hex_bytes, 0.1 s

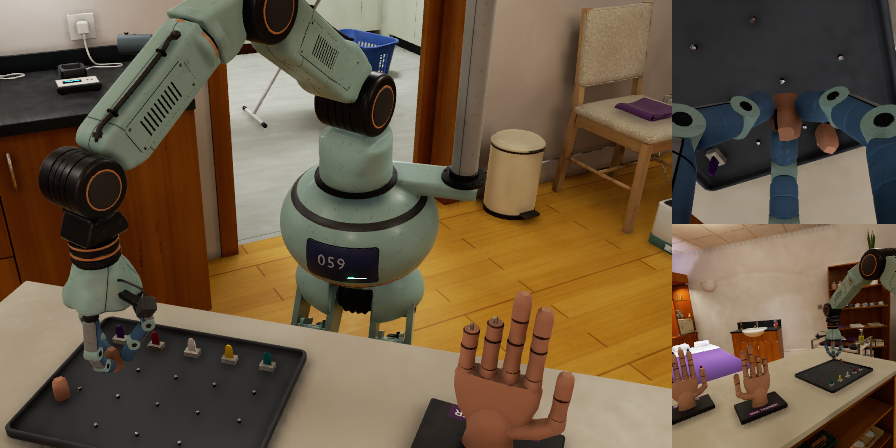R -287 594 723, 0 100 -1, -93 0 -37, 15, tips 0 -15 146, 14 8 146, -14 8 145. Base. Camera 684, 1 48 88, 100 -1 0

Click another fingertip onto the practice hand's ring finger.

88A72C74F8038037ECFEF800800800800800800800800800800800800
